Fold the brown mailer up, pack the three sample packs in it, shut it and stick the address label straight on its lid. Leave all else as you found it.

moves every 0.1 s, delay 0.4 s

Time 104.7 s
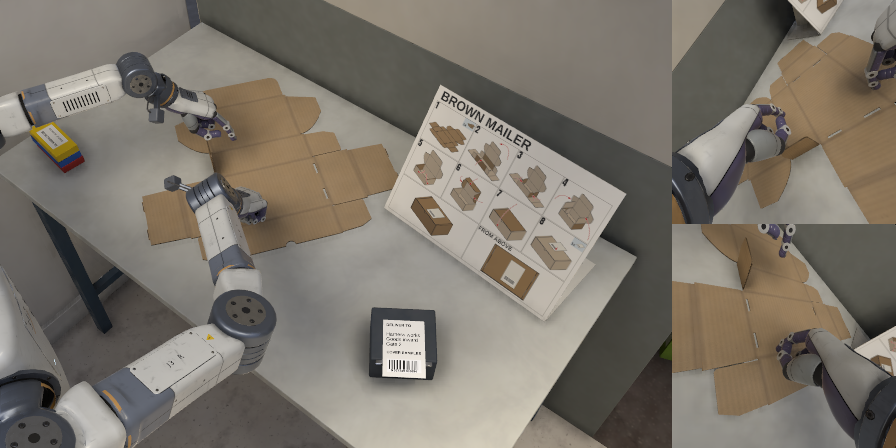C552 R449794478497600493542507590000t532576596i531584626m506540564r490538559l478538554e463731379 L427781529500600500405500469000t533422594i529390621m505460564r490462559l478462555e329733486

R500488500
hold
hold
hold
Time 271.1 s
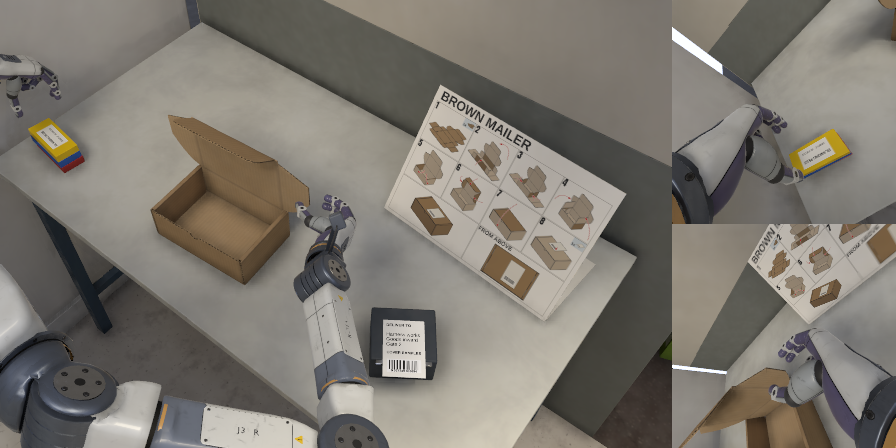C552 R489756461446518582581538545047t515516624i524577625m506578625r490540566l479539559e502727329 L334768543500600500428500430087t515504625i522401626m505403626r487442613l478456594e272702461

L501507498i500506501m500504500r500502499
L503516495t500493501i500505501m500504500r500504500l500502501
L506527492t500494500i500505500m500504500r500505500l500501501
L507535491t500495500i500505500m500504500r500505500l500501501
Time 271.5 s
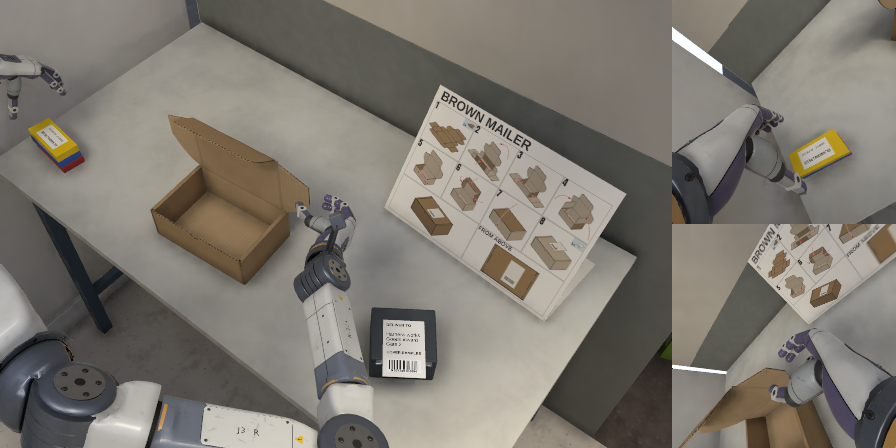C552 R489756461446518582581538545047t515516624i524577625m506578625r490540566l479539559e502727329 L334768543500600500428500430096t515512623i521394624m504394626r487397623l471401605e272702461

L506537492500499500500t500495500m500505500r500505500l501503501
L505535494t500494500i500504500m500505500r500505500l500504502
L503531496i500504500m500505500r500505500l500502501
L501529498t500495500i500504500m500505500r500505500l500510502e507509506
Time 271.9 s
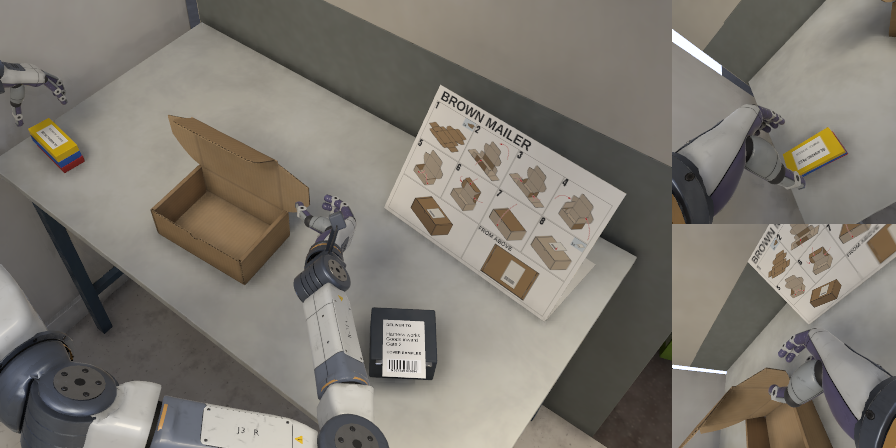C552 R489756460446518582581538545047t515516624i524577625m506578625r490540566l479539559e502727329 L335774542500600500428500430090t515505624i521401626m504399625r487401622l472403606e272703461

L500528499t500495500i500504500m500505500r500505500l500508501
L500526501t500495500i500504500m500505500r500505500l500506501
L500524499t500495500i500505500m500505500r500505500l500504500
L499519500t500495500i500505500m500505500r500505500l500505500
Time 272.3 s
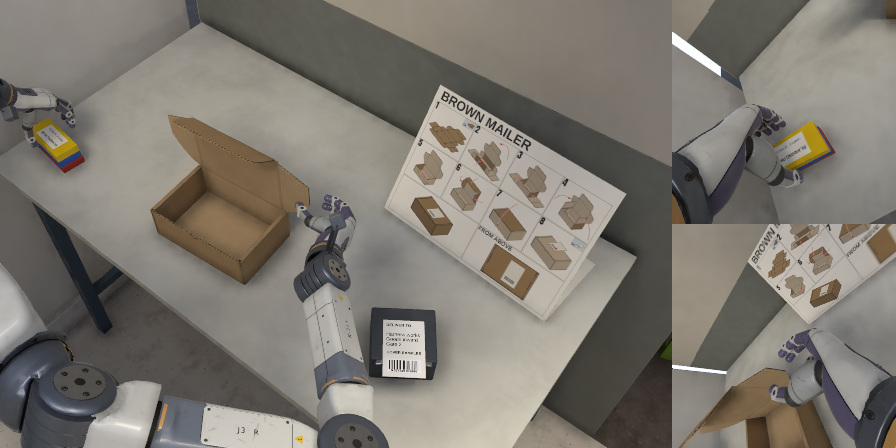C552 R489756461446518582581538545047t515516624i524577625m506578625r490540566l479539559e502727329 L337788539500600500429500430077t515498624i521407625m504405625r488407622l472407608e274708463

L500511500t500495500i500505500m500505500r500505500
Lt500495500i500505500m500505500r500505500l500504500
Lt500496500i500505500m500505500r500505500l500505500
Lt500496500i500505500m500505500r500499500l500505500
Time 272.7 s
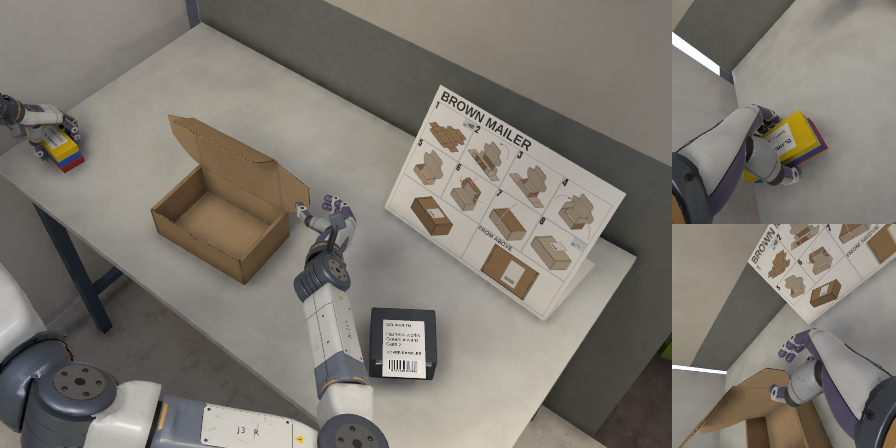C552 R489756461446518582581538545047t515516624i524577625m506578625r490540566l479539559e502727329 L337799539500600500429500430066t515493624i521412625m504411625r488414622l472416609e277712465

Lt500501500i500505500m500505500r500499500l500505500
Li500499500m500505500r500498500l500499500
Lt500496500i500501500m500501500r500501500
Lt500482498i500507499m500502499r500502500
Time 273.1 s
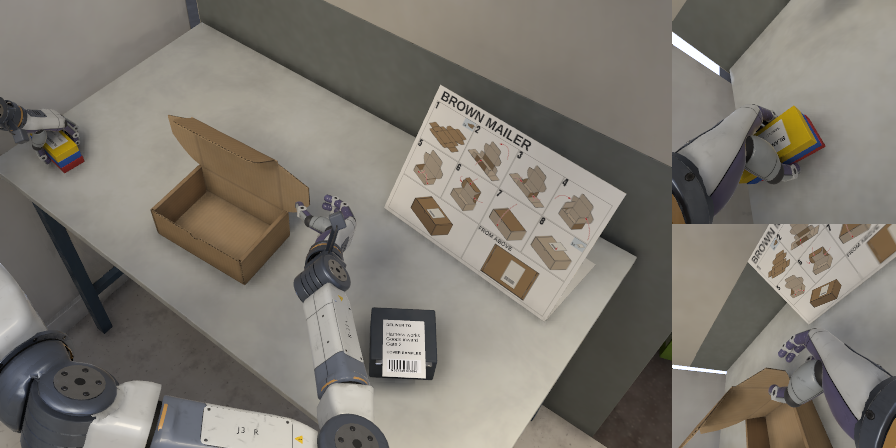C552 R489756461446518582581538545047t515516624i524577625m506578625r490540566l479539559e502727329 L337802539500600500429500430054t515487624i521418625m504417625r488419622l472422609e278714465

Lt502470494i500514498m500505498r500504500l501500500
Lt502468492i500517497m500508498r500504500l501502500
Lt502468492i500519497m500511498r500504499l500502500
Lr500504499
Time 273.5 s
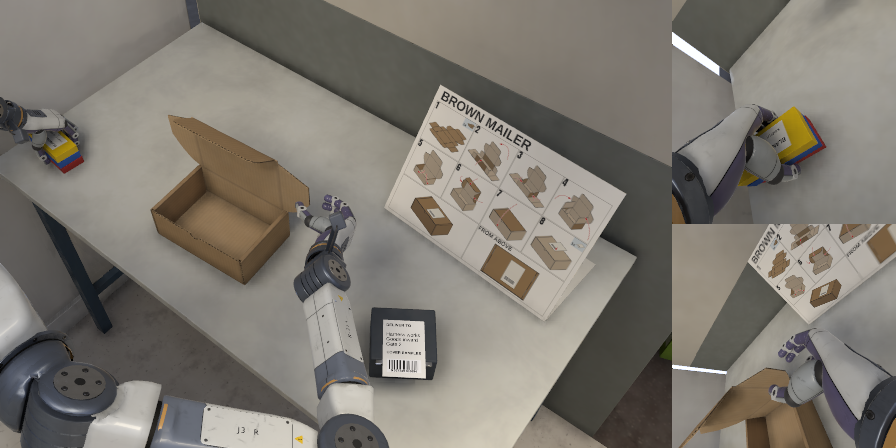C552 R489756461446518582581538545047t515516624i524577625m506578625r490540566l479539559e502727329 L337802539500600500429500430052t515487624i521420625m504420626r488419622l472423609e278714465

L500500500m500511498
Lr500504500l500502500
hold
L500492500
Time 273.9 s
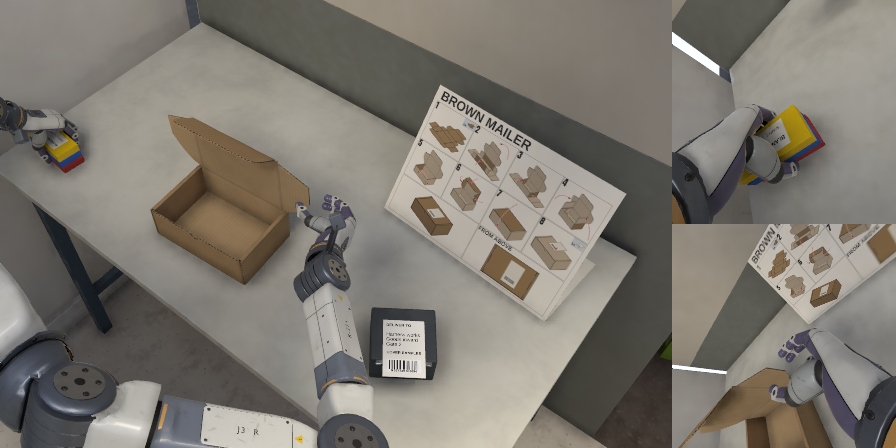C552 R489756461446518582581538545047t515516624i524577625m506578625r490540566l479539559e502727329 L337802539500600500429500430049t516484624i521421625m504420625r487420621l472423609e278714465

L500482500
L500468501
L500458500
L500453499
L501455499
L509466495500499500500
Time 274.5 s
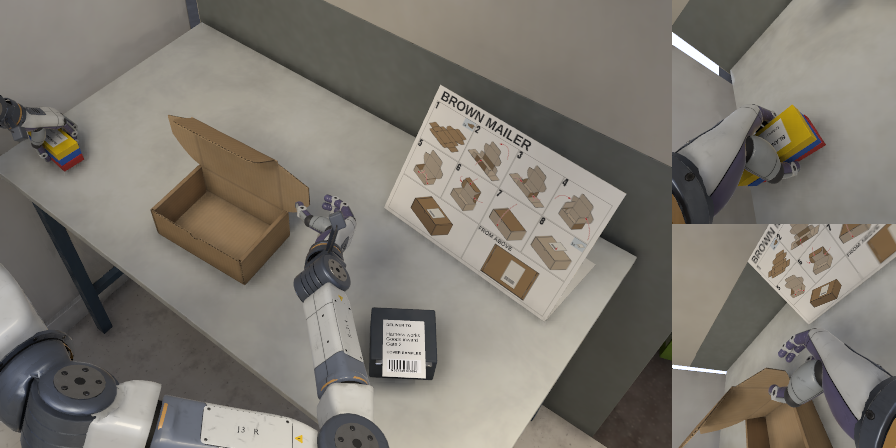C552 R489756461446518582581538545047t515516624i524577625m506578625r490540566l479539559e502727329 L337798539500600500429500430048t516484624i521421625m504421625r487421622l472424609e276710464

L521478489500498500500t500468492l501502500
L531490482499498500500
L536496479500497500500
L539499477500497500500
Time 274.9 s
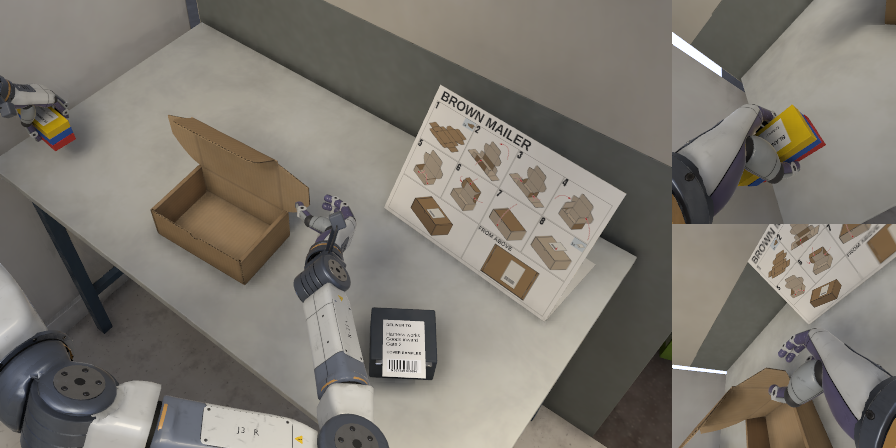C552 R489756461446518582581538545047t515516624i524577625m506578625r490540566l479539559e502727329 L337781538500600500429500430048t516484624i521421625m504421625r487421622l472424609e273704462

L540499477500497500500
L540499477500497500500
L540500477500497500500
L539500478500497499500
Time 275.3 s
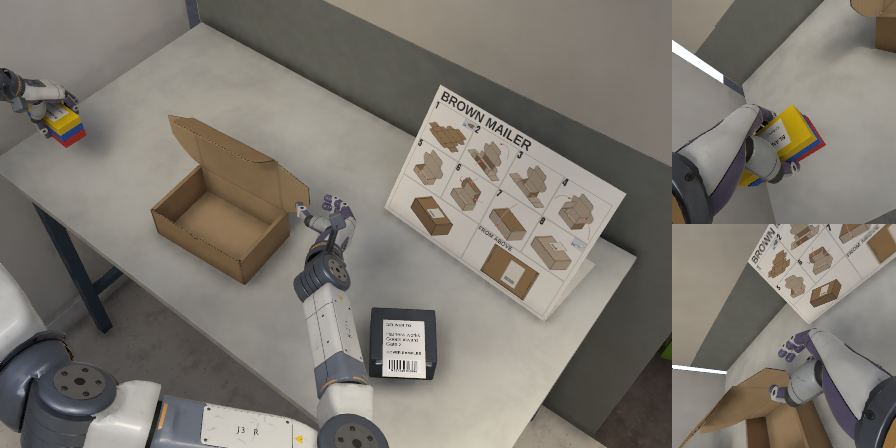C552 R489756461446518582581538545047t515516624i524577625m506578625r490540566l479539559e502727329 L350776531500600500432500427048t516485624i521421625m504421625r487421622l472425609e274705463

L539500477500497499500
L539500477500497500500e522518513
L540499477500496500500e525518514
L540499477500496500500
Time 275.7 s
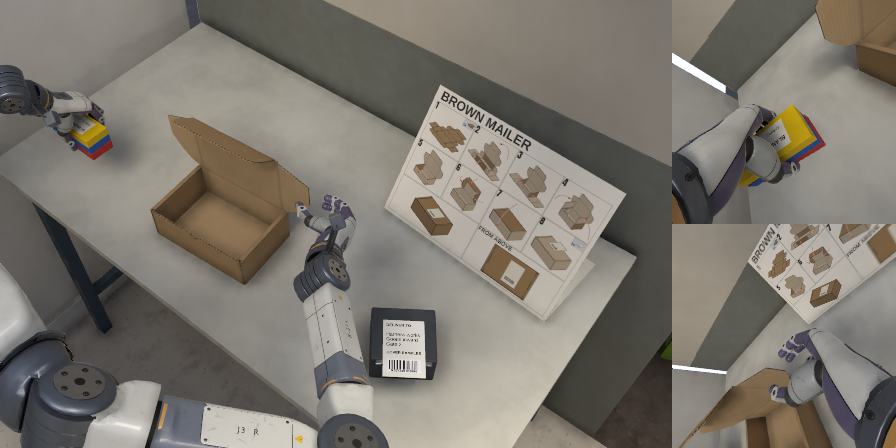C552 R489756461446518582581538545047t515516624i524577625m506578625r490540566l479539559e502727329 L365775523499600500435500424048t516485624i521421625m504421625r487421622l472425609e278710466

L539500476499497500500t499468492r501504499
L539500477500497500500
R500500500 L539499477500497500500
L539499477
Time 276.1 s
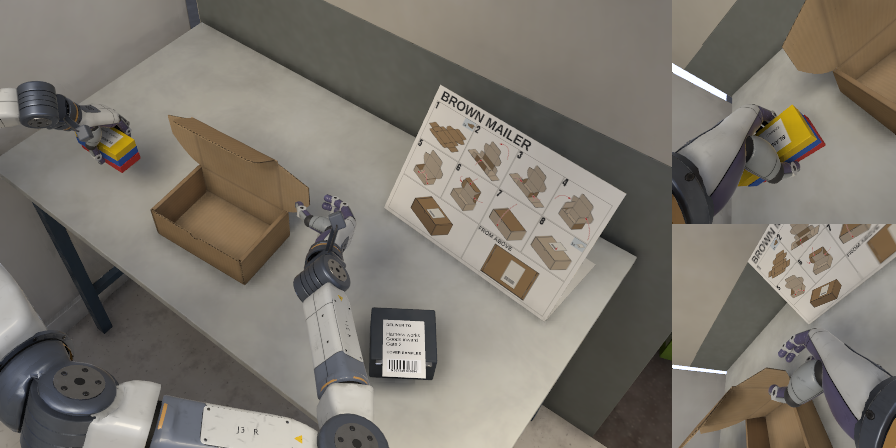C552 R489756461446518582581538545047t515516624i524577625m506578625r490540566l479539559e502727329 L381775514500600500439500421048t516485624i521421625m504421625r487421622l472425609e286717471

L539499477500498500500
L540500477e541516507
L540500477e543513506
L539500477e543511504
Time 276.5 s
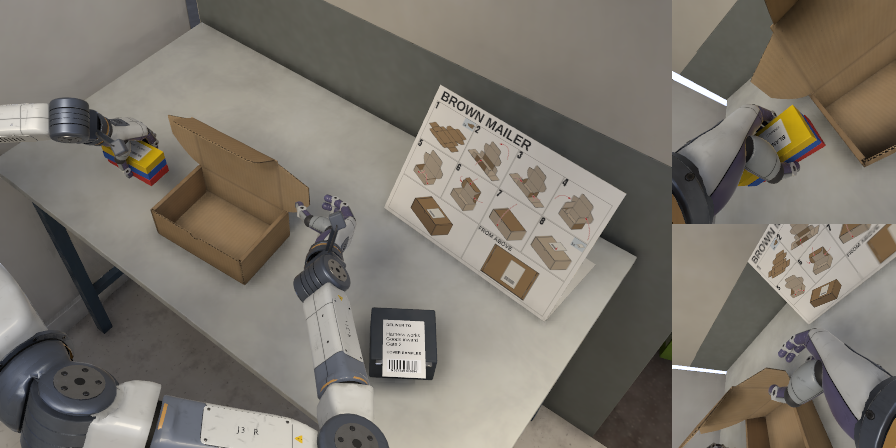C552 R489756461446518582581538545047t515516624i524577625m506578625r490540566l479539559e502727329 L397776504500600500443500418048t516485624i521421625m504421625r488421621l472425609e300727476

L538499476
L538499477500499500500
L539499477
L533500480
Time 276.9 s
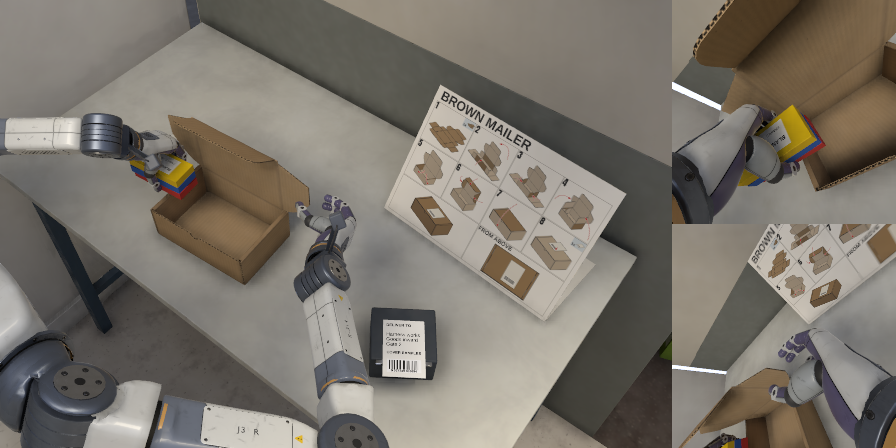C552 R489757461446518582581538545047t515516624i524577625m506578625r490540566l479539559e502727329 L416776493500600500444500417048t516485624i521421625m504421625r488421621l472425609e321735479

L526499484
L515499491
hold
hold
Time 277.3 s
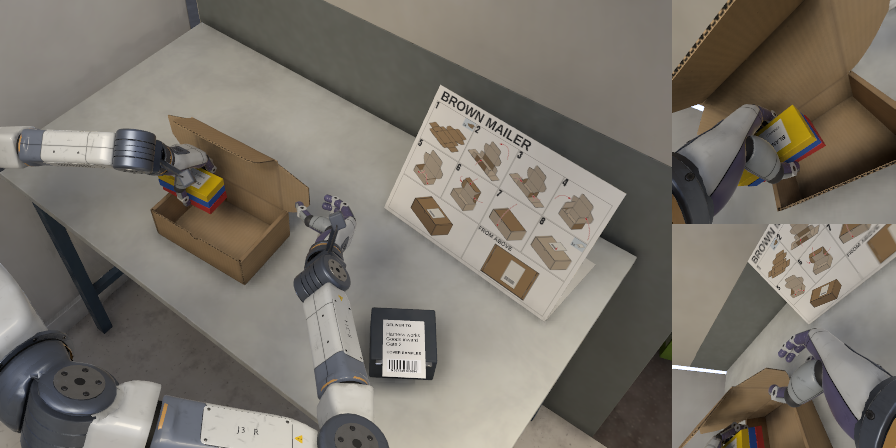C552 R489756461446518582581538545047t515516624i524577625m506578625r490540566l479539559e502727329 L430775485500600500445500417048t516485624i521421625m504421625r488421621l472425609e334738478

hold
hold
hold
L503506500
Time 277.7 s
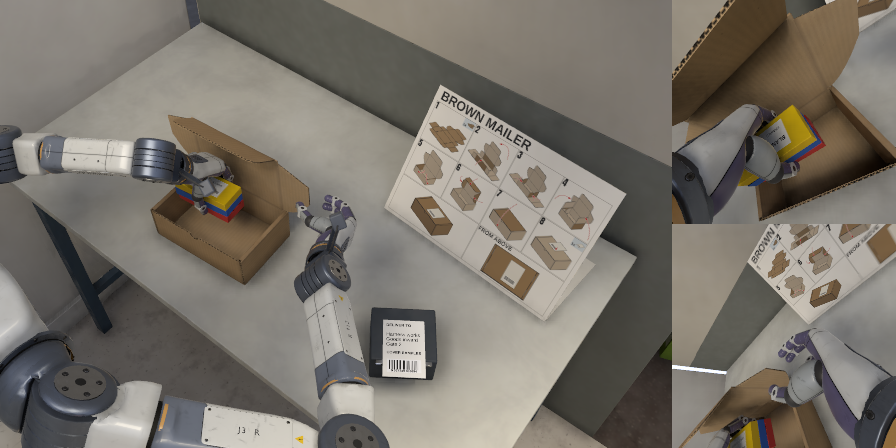C552 R490757461446518582581538545047t515516624i524577625m506578625r490540566l479539559e502727329 L437775481500600500445500417048t516485624i521421625m504421625r488421621l472425609e342740477

L505514501
L506522501e504505496
L506525502
L504526502
L502524500
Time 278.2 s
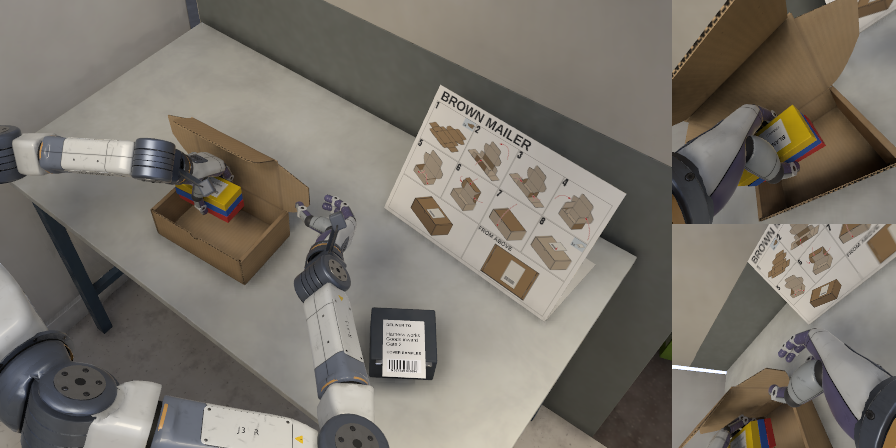C552 R489756461446518582581538545047t515516624i524577625m506578625r490540566l479539559e502727329 L438777481500600500445500417048t516485624i521421625m504421625r488421621l472425609e343741476

L501521500
L500521499
L500521500
L500521500
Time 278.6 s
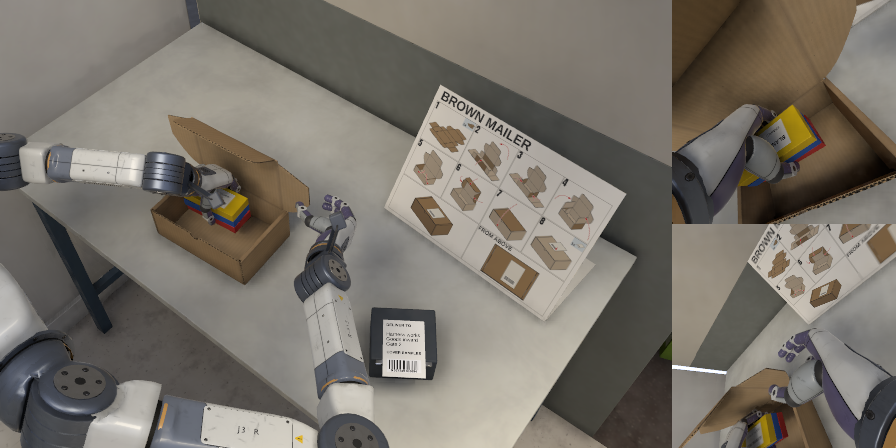C552 R490757461446518582581538545047t515516624i524577625m506578625r490540566l479539559e502727329 L440788481500600500445500417048t516485624i521421625m504421625r488421621l472425609e343744474

L500518500
L500513500
L500507500
hold
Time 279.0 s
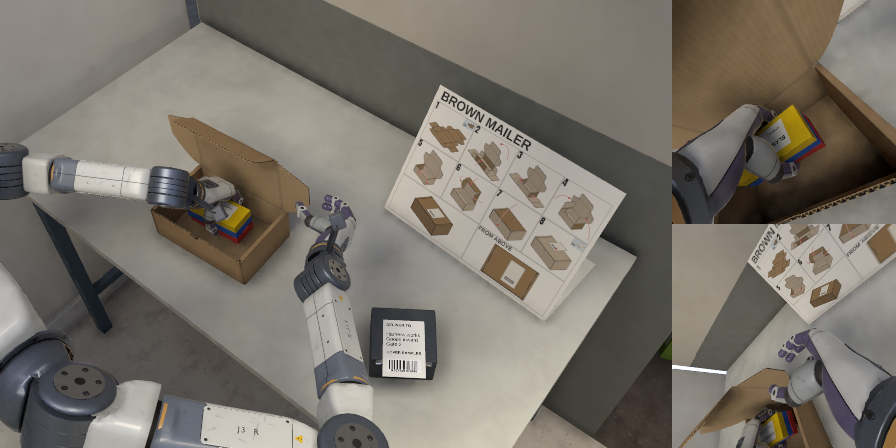C552 R489757461446518582581538545047t515516624i524577625m506578625r490540566l479539559e502727329 L440796481500600500445500417048t516485624i521421625m504421625r488421621l472425609e343747472

hold
hold
L500501500t499483497i500509499m500505499r500502500l500501500
Lt500499500i500500501m500501500r500500501l500500501
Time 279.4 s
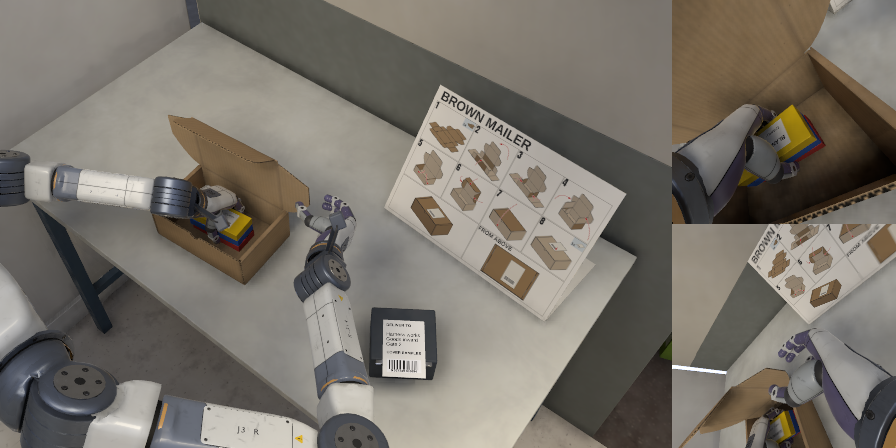C552 R489756461446518582581538545047t515516624i524577625m506578625r490540566l479539559e502727329 L440801481500600500445500417048t515485624i521421625m504421625r488421621l472425609e343749471

Lt500502500i500498500m500498500r500498500l500498500
Lt500504500i500496500m500496500r500496500l500496500
Lt500509500i500491500m500491500r500493500l499487499
Li500491500m500491500r500493500l501490500
Lt500504500i500491499m500491500r500496500
Ll501498500
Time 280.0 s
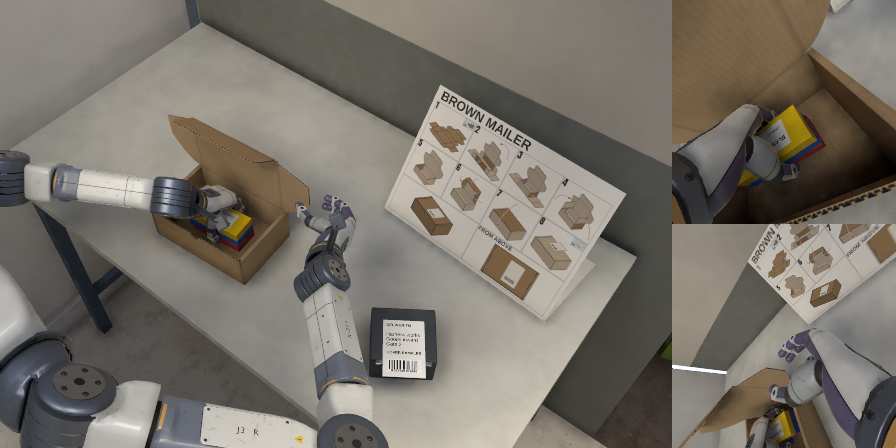C552 R489756461446518582581538545047t515516624i524577625m506578625r490540566l479539559e502727329 L440801481500600500445500417054t516488624i521419626m504419625r488419622l472423610e343749471

Lt500498500i500502500m500496500
Li500504500
L500495500t500497500i500503500m499500500e501495504
L500485500t500490500i500504500m500503500
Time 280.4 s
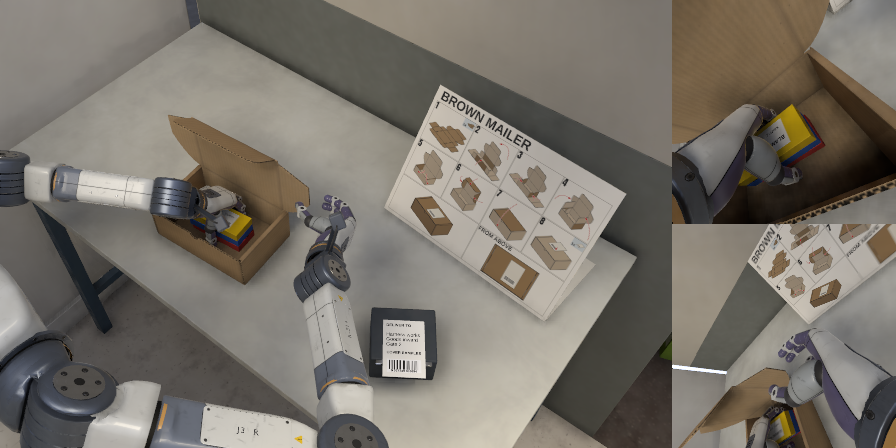C552 R489756461446518582581538545047t515516624i524577625m506578625r490540566l479539559e502727329 L440801481500600500445500417070t516494624i521409625m504410625r488413622l473412609e343749471

L499473501t500485499i500506500m500506500
L497463500i500507500m500506500
L493457501t499508500i500499500m500502500
L487456501t499513500i500498500
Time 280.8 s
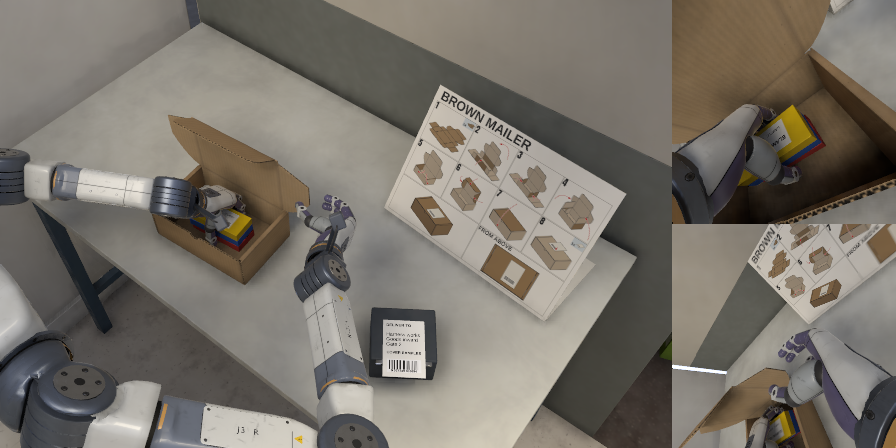C552 R489757461446518582581538545047t515516624i524577625m506578625r490540566l479539559e502727329 L440799481500600500445500417064t516491625i521413625m504410625r488413622l472411609e343748472

L485462502t500513500i500497500e490483511
L486470501t500504500i500499500e491484510
L490480500t500499500e494490506
L496491500
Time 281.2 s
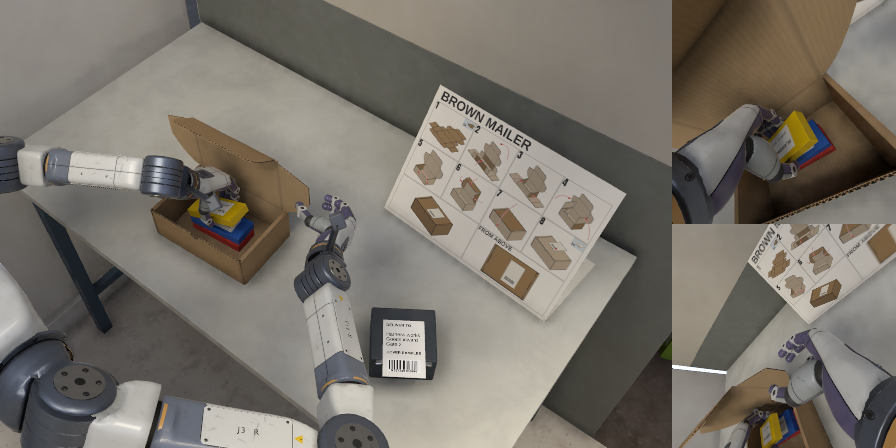C552 R489756461446518582581538545047t515516624i524577625m506578625r490540566l479539559e502727329 L438785482501600500445500417057t515487624i521416625m504414625r488413622l472411609e342744474

Lt500498500
hold
L500500500
Li500499500
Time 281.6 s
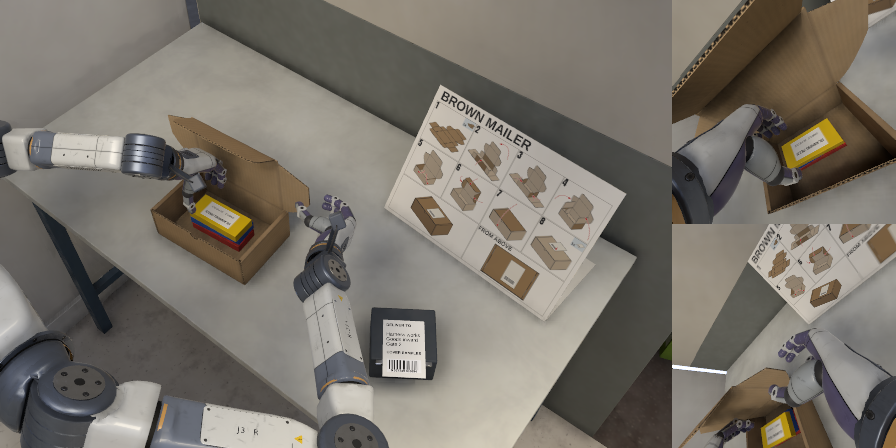C552 R489756461446518582581538545047t515516624i524577625m506578625r490540566l479539559e502727329 L433773482500600500445500417065t515494624i521414625m504414625r488413622l472411609e338738478

Lt500504501i501494501m500497501r500507499l500501500
Lt500511500i501489501m501490501r500528489l502519501
Lt500516499i502484499m502484500r502545466l505540488
Lt500515498i502490499m502484499r502537450l507547464
Li502492498m502489499r502518457l504529452
Ll501509464
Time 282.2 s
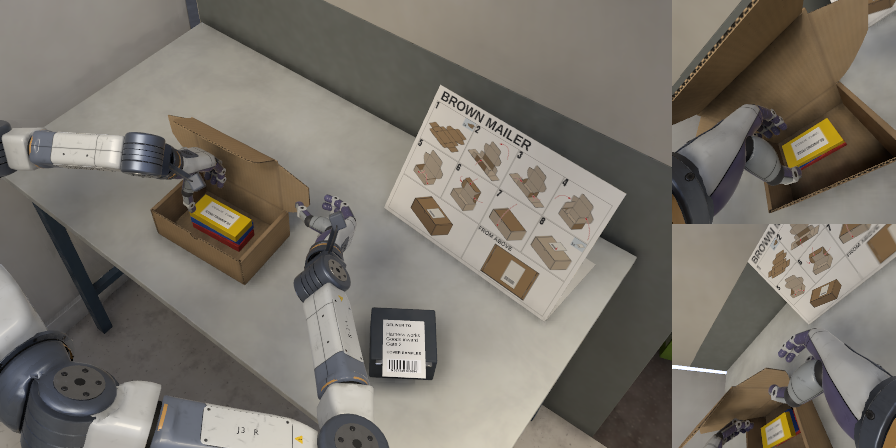C552 R489756461446518582581538545047t515516624i524577625m506578625r490540566l479539559e502727329 L433773482500600500445500417069t515495625i521410626m504412626r488417621l473413610e338738478

hold
Li500499500
L495498503498499498500t500488501i500516501m500512500l501499498
L487494507496497494500i500516501
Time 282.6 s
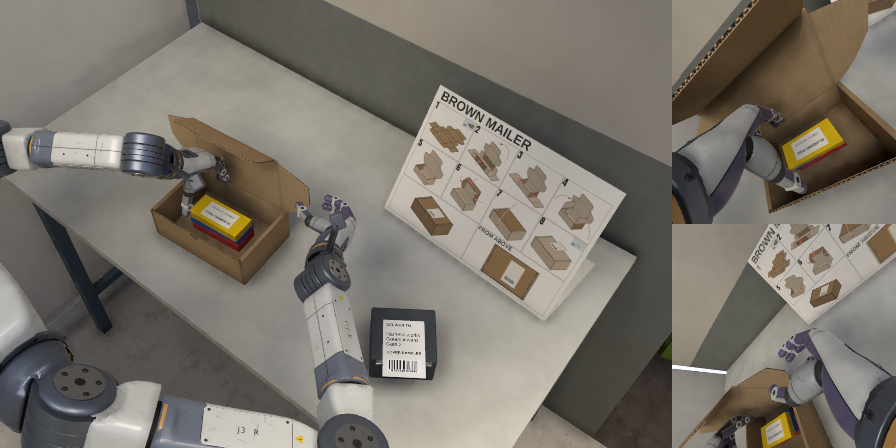C552 R489756461446518582581538545047t515516624i524577625m506578625r490540566l479539559e502727329 L433773482500600500445500417096t515512623i524397625m506395625r490460573l479462577e338738478

L475490513492493488500t500487501i500513500m500512500
L465487518489491483500t500489500i500511500m500512500
L459485522487489481500t500490500i500513500m500512500
L458484522486489480500t500491500m500512500e431484490
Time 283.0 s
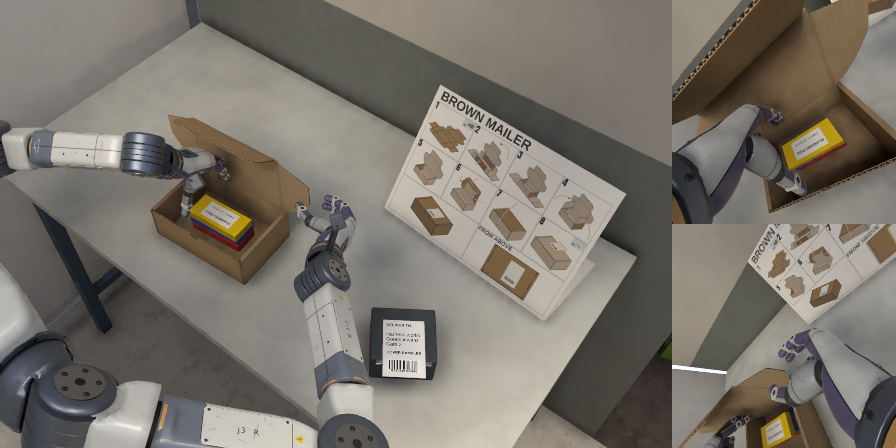C552 R490757461446518582581538545047t515516624i524577625m506578625r490540566l479539559e502727329 L433773482501600499445500416096t515510623i524398625m507396625r490460566l478461561e337738478

L460485521486489479500t500490500i500505500m500505500
L462486522486489479500t500497500m500505500
L465488523486488480500t500497500m500504500
L470490523487488480500i500501500m500501500
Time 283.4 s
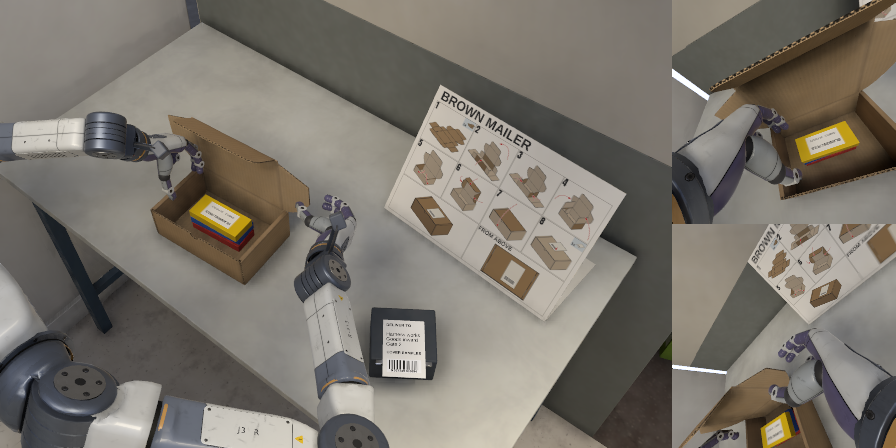C552 R489756461446518582581538545047t515516624i524577625m506578625r490540566l479539559e502727329 L418767490527595485457498410060t515492624i524420625m507415625r490460566l479461560e309735476

L476492524487489480500t501493499i499504499m500503499r500499498l500500499
L482494525486489480500t500498500i500502500m500502500r500499500
L489495526486489479500t501493499i500503499m500505499r500499498l500500498
L494498526487489480500t500501500i500498500m500499500r500500501l500500501
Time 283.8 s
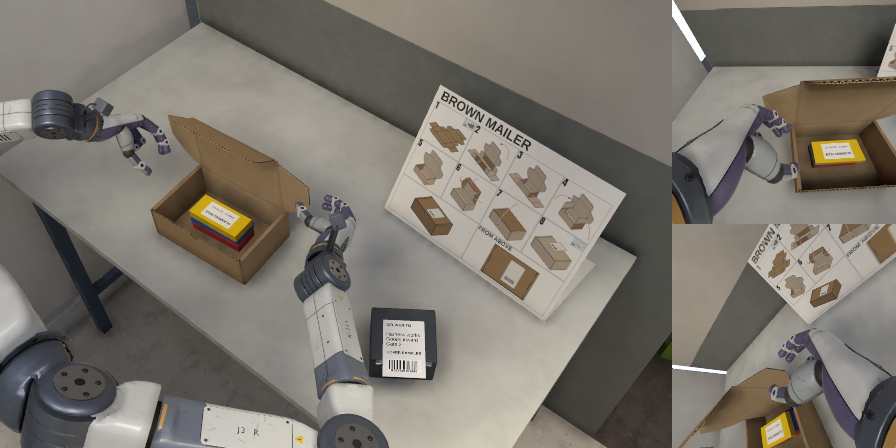C552 R489756461446518582581538545047t515516624i524577625m506578625r490540566l479539559e502727329 L406762497553581475469491405050t515487624i524422626m507421625r490460566l479461560e291728470

L497499527487488480500
L500501527486488480500
L501501525487489481500m500499501
L501501520490492485500
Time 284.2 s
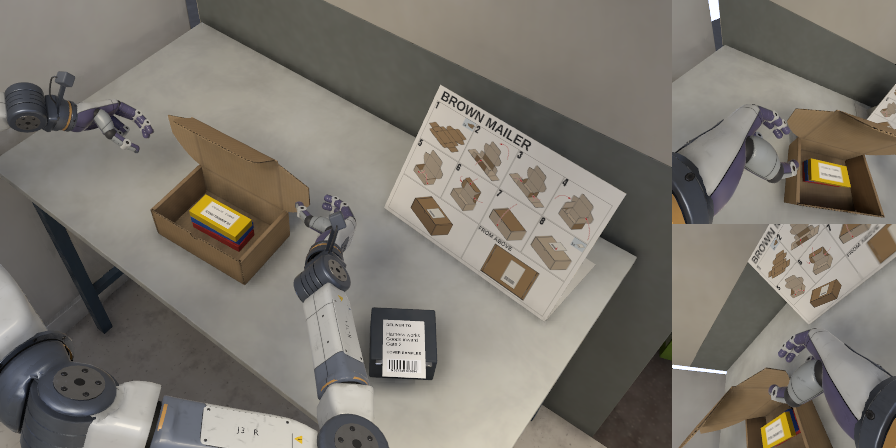C552 R489756461446518582581538545047t515516624i524577625m506578625r490540566l479539559e502727329 L399758507577557472480480404043t515482624i524425625m507424625r490459565l479461559e280720465

L500500513494495490500e504505501
L500500506e502499502
Le500500500
hold
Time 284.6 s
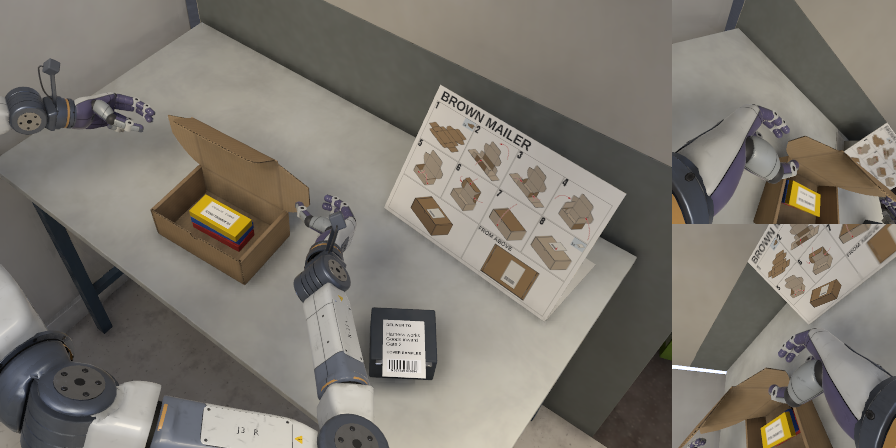C552 R489756461446518582581538545047t515516624i524577625m506578625r490540566l479539559e502727329 L399757518594527478488466407045t515483624i523423625m507422625r490460566l478461560e281724464

hold
L500500500500499500500
hold
hold
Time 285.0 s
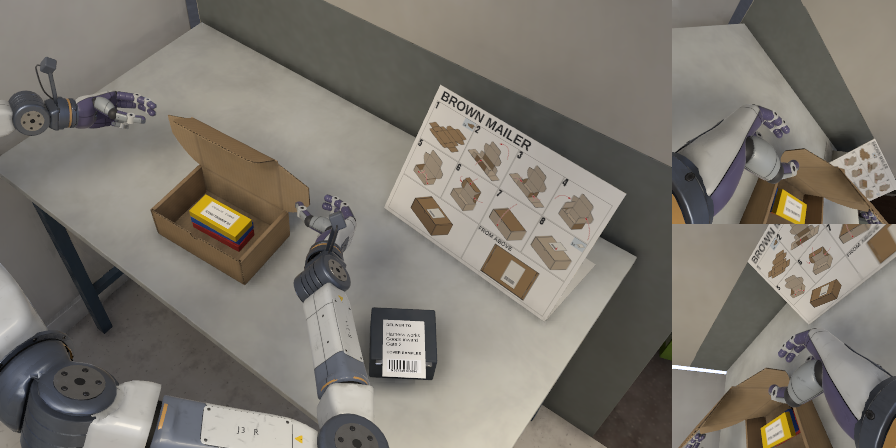C552 R489756461446518582581538545047t515516624i524577625m506578625r490540566l479539559e502727329 L399756522597518481489462408045t515483624i523423625m507422626r490460566l478461560e282725465

hold
R498502508 L510502498
R495504516 L519504496
R491505520 L524505496
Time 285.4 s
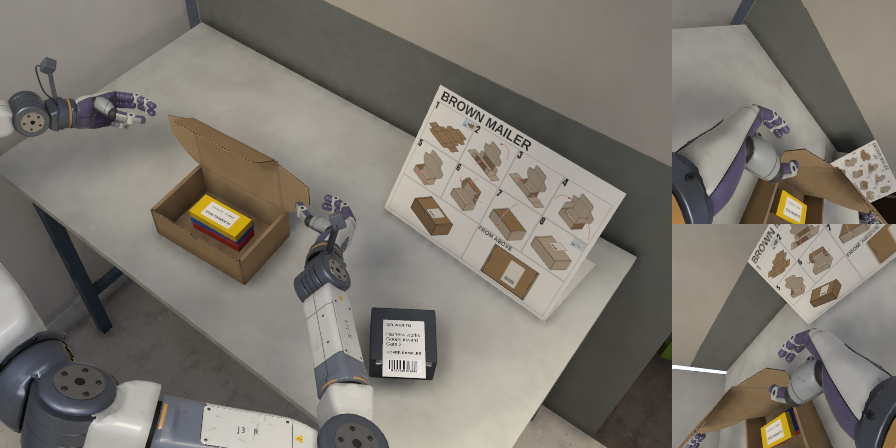C552 R489756461446518582581538545047t515516624i524577625m506578625r490540566l479539559e502727329 L399756522597518482490462408045t515483624i523423625m507422626r490460566l478461560e281726464

R490504518 L522504497
R493502511 L514502497
R497500503
hold
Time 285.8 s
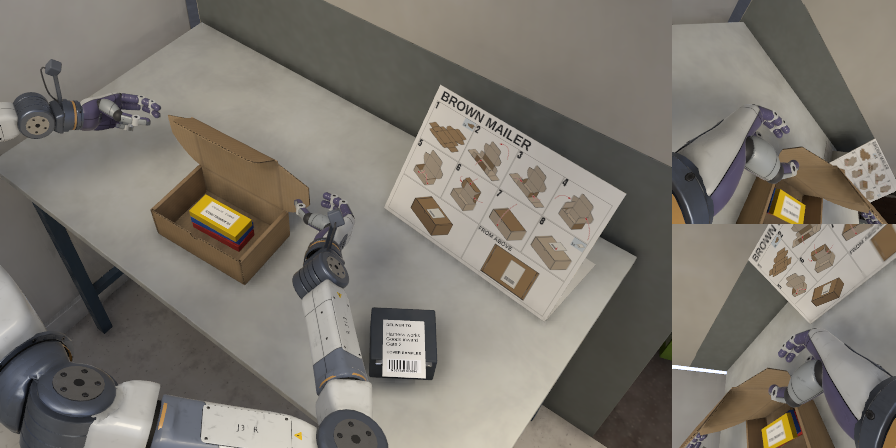C552 R488757465446518582581538545047t515516624i524577625m506578625r490540566l479539559e501730334 L404757521597518482490462408045t515483624i523423625m507422626r490460566l478461560e286732465

hold
R497501505t500505500i500495500m500496500 L505501500t500495501i500504501m500506500
R494502509 L511502499
R493503511t500505500m500496500 L513503498t500495500i500505500m500506500
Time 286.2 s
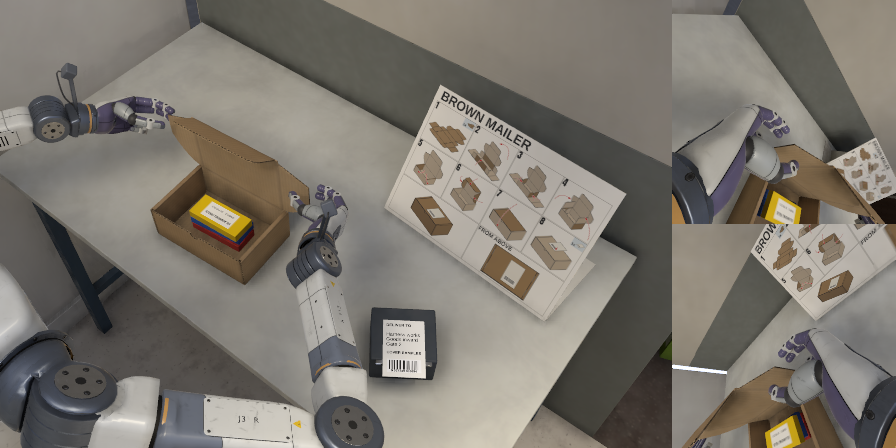C552 R486758469446518582581538545047t515516624i524577625m506578625r490540566l479539559e500731337 L409758520597518482490462408045t515483624i523423625m507422626r490460566l478461560e289736465

R494502510t500504500i500496500m500496500 L512503498t500495500i500506500m500506500
R495501506t500504500i500496500m500496500 L507501498t500495500i500506500m500506500
R498501502t500504500i500496500m500496500 L503500499i500506500m500506500
Rt500504500i500496500m500496500 Lt500495500i500506500m500506500
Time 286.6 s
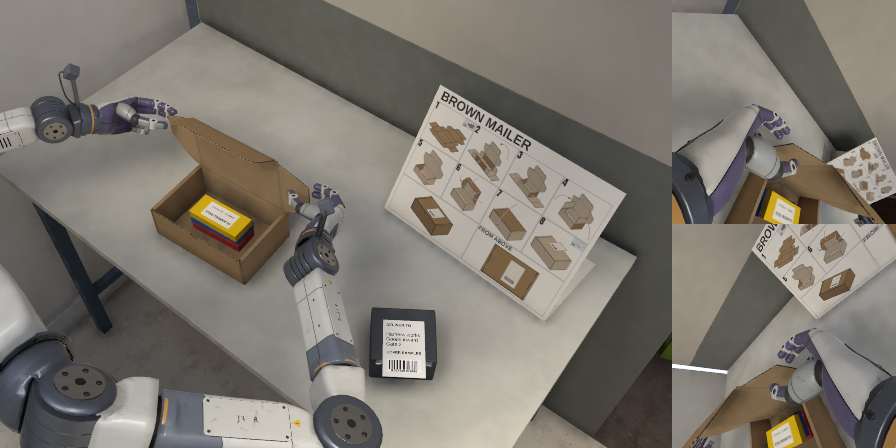C552 R484759471446518582581538545039t515520624i524573625m506574625r490540566l479539559e500733339 L412758519597518482490462408037t515479625i523426626m507427626r490460566l478461560e291739465

R500500500t500504500i500496500m500496500 Lt500495500i500506500m500506500
Rt500504500i500496500m500496500 Lt500495500i500506500m500506500
Rt500504500i500496500m500496500 Lt500495500i500506500m500506500
Rt500504500i500496500m500496500 Lt500495500i500506500m500506500
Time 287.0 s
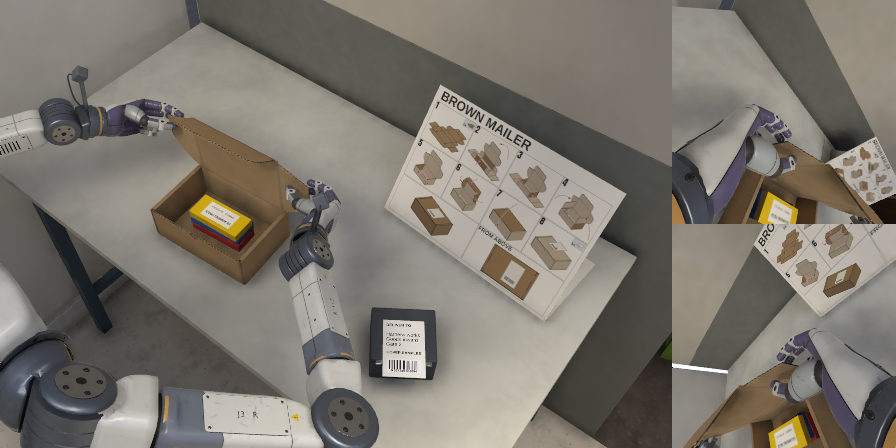C552 R483759473446518582581538545030t515524624i524569625m506569625r490540566l479539559e499734341 L414759519597518482490462408025t515474625i523434626m507434626r490460566l478461560e293741465

Rt500504500i500496500m500496500 Lt500494500i500506500m500506500
Rt500504500i500496500m500496500 Lt500494499i500507499m500502499
Rt500504500i500495500m500496500 Lt500497499i500503499m499503498
Rt500505500i500495500m500496500 Lt500491497i499503498m499506497r500500499l501500499
